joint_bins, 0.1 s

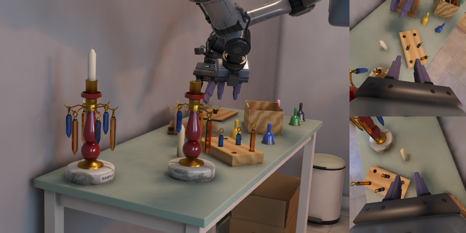R joints 60 57 -84 96 -46 5 -133, 493 -211 176, 15 54 -83, 97 -26 0, 36. L joints 82 28 -113 121 -32 -28 -84, 366 -48 227, 21 -55 -81, -93 -36 0, 36. Torso joints 627. Base. Camera 21 1584 518, 29 -93 -22, -95 -31 4

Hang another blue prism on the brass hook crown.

128 128 128 128 128 128 128 97 120 120 125 115 135 130 118 98 128 128 128 128
